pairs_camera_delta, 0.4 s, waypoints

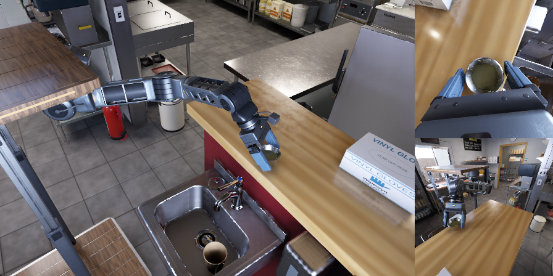R 195 57 892, 53 77 35, -43 60 -67, 88. Camera 1915, 0 -75 -67

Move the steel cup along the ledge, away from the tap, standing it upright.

position x=+0 y=+0 z=+0 rotation rx=+0.0 ry=+0.1 rz=-0.1 grip=-6
